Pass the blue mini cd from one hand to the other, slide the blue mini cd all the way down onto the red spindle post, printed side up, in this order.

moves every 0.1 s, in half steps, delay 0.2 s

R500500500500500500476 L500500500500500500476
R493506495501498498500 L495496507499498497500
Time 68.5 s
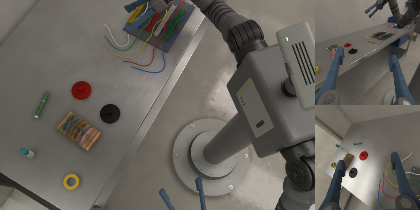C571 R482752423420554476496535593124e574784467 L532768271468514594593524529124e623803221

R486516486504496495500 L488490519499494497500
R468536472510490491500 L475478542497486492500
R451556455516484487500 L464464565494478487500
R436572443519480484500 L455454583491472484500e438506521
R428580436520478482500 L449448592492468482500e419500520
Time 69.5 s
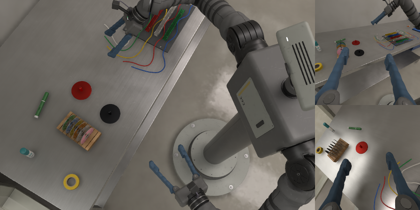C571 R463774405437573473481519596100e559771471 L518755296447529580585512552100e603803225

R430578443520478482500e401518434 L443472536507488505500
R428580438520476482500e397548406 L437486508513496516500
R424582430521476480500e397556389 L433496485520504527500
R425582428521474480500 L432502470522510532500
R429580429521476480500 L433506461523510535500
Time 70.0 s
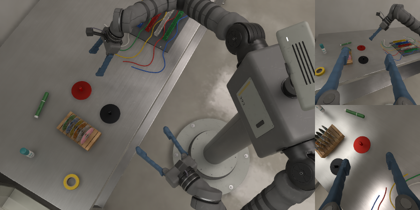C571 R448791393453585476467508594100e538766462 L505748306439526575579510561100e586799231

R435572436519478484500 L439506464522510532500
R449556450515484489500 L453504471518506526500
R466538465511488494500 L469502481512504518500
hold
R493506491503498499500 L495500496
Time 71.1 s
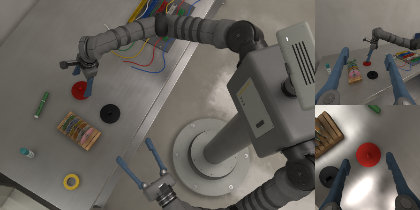C571 R432808379470594484452500588100e518774434 L491749298442498581580520557100e590808242

R491538496
R487546495500500500460
R487546495500500500460
R489538496
R493526497
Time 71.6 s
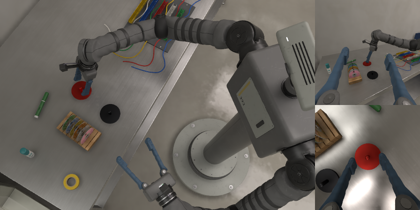C571 R431814378471594484452500588060e518776432 L491749298442498581580520557100e590808242

R494516498
hold
hold
hold
R500500500500500500464
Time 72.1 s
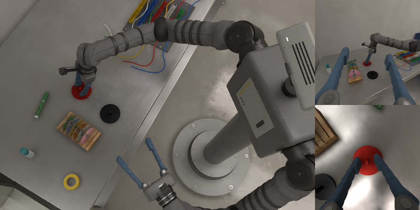C571 R429819377471594483452500587036e518778430 L491749298442498581580520557100e590808242

hold
hold
hold
hold
hold
R500498500
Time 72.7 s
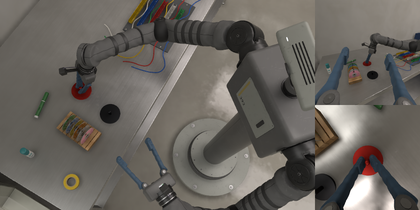C571 R429820377471594483452500588012e518778430 L491749298442498581580520557100e590808242

R500494500
R500492500
hold
hold
R500498500
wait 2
R511498494
R520496486
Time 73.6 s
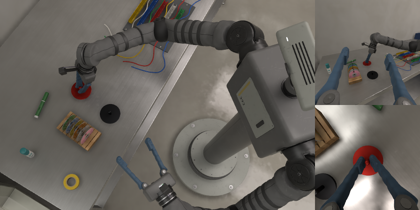C571 R429819377471594484452500588012e518778430 L491749298442498581580520557100e590808242

R535498477e512514507
R543498472
R541502473500500500500
R531506480
R517508489
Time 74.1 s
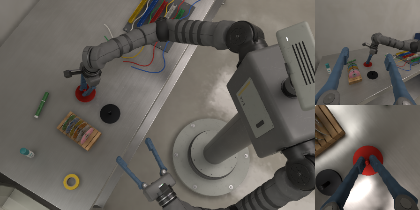C571 R435818373470594484452500588012e520779431 L491749298442498581580520557100e590808242

R508508495500500500519
hold
hold
R500500500
hold
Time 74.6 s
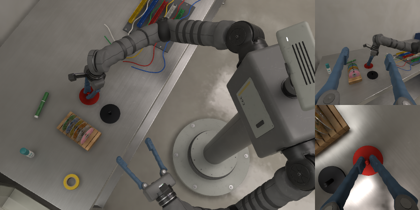C571 R438820371470594484452500588012e521781432 L491749298442498581580520557100e590808242

hold
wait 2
R503490503
R506476502500498500500
R508452497500494500500
R506432485500490500500
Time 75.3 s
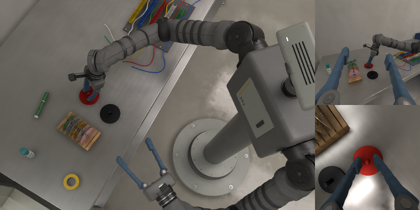C571 R438819371470594484452500588031e521781432 L491749298442498581580520557100e590808242

R496418460500480500500
R484414436497472501476
R473424414497464501500
R466436401497460501500
R465450392499458502500e452474398
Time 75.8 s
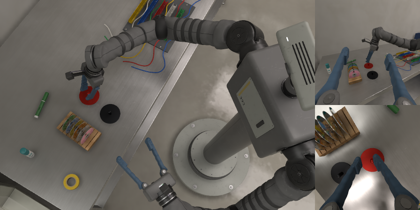C571 R438805366471594480443500582031e516774430 L491749298442498581580520557100e590808242

R463462391499460504500
R470474411499468504500
R478482436499478504500
R488490465499488502500
hold
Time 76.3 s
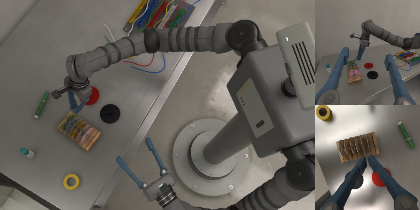C571 R431794344478593471421500562005e506768409 L491749298442498581580520557100e590808242

hold
hold
R499512497
R498522495
R497536492498498499500
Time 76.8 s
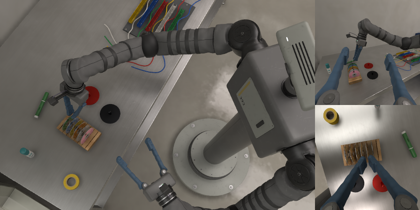C571 R429793340479593470418500558005e504766405 L491749298442498581580520557100e590808242

R495544490
R494538489
R495528490
hold
hold
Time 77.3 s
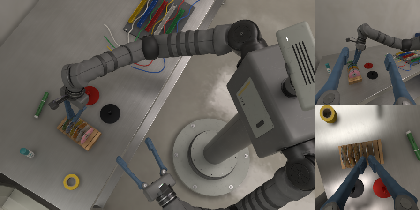C571 R428801338479593469418501557005e505769404 L491749298442498581580520557100e590808242

R500502500
hold
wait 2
R498502499
R497506497
R497510497
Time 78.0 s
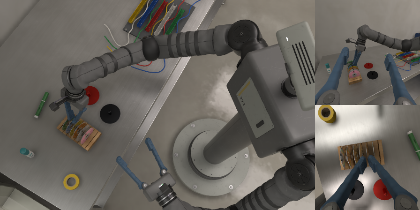C571 R428802337479593469418500557005e506770403 L491749298442498581580520557100e590808242

R497510497
R497512497
R497512497
R498514495
R498514495
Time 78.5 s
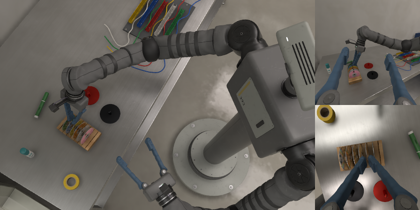C571 R428804337479593469418501557005e506771402 L491749298442498581580520557100e590808242

R498512495
hold
hold
hold
R500500500501500503495
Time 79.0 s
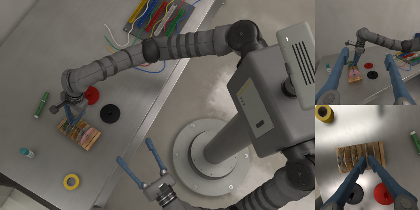C571 R427807336479593469418501557005e506771401 L491749298442498581580520557100e590808242

hold
R500500500500500500500
hold
hold
hold
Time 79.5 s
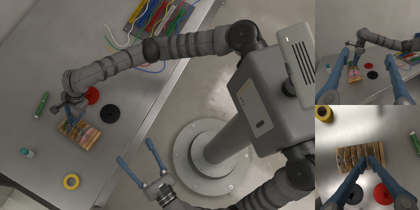C571 R427807336478593470418499557004e506772402 L491749298442498581580520557100e590808242

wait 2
R501492503 L497500501
R504480506 L496500505
R509456514 L493502508501502503500
R515434523 L491502512
R521414528 L486502514
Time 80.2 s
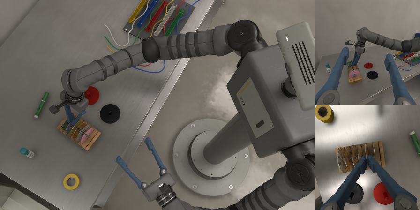C571 R427805336479593469418500557000e506771402 L491749298442498581580520557100e590807242

R528404528498500495500 L483502517499500502500
R537406516494500489500 L479504522
R547412501486500480500 L475506525499498502500e484502526
R557422486481502471500 L472506528501498503500
R565428476476502467500 L471506530500500504500
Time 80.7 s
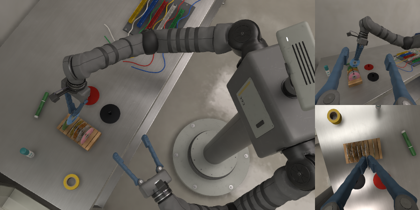C571 R432788341480593468418502557000e504764409 L488750301443497582580521556100e588807244

R567432470475502465500 L471506532500500504500
R568432468474502462500 L471506532
R568432468474502462500 L471506530
R570432469472502461500 L472506528499498502500
R571432467472502461500 L475504525500500504500
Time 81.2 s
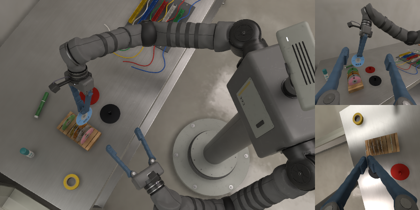C571 R446772337500588453422529556000e502756412 L482751308443495582579523557100e583807250

R569432467472502461500 L479504522
R566432468473504464500 L483504517
R563436471474502466500 L486502514
R549450478480502473500 L489502511
R534466483486500480500 L493502508499498502500
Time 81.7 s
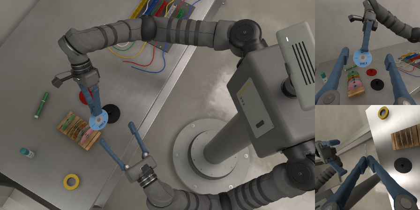C571 R461757330521574437436559549000e502753416 L477752313443494582579524557100e580807254

R519480490492500488500
hold
hold
hold
L492500510502500501500
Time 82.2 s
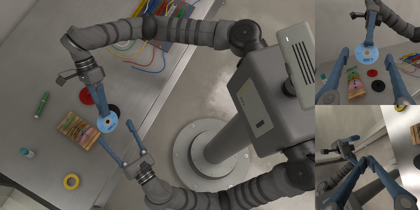C571 R468750326530564429446572543000e502753417 L475752315442494581578525557100e579807255

L483500521504502501500
L474500535e480496535
L469500542503502503500
L475498537
L482498525
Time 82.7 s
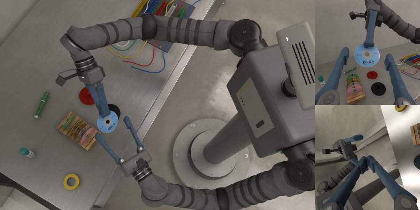C571 R468750326530564429446572543000e502753417 L472752319443492582578525557100e577806258

L490500513
L496500505
hold
hold
L500500500500500500468
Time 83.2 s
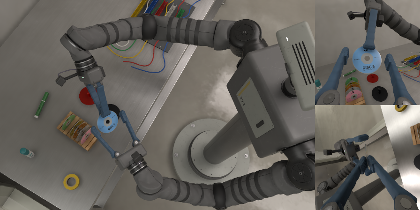C571 R468749326530564429446572543000e503753417 L469752323444491582578526557100e574805262

hold
hold
hold
hold
hold
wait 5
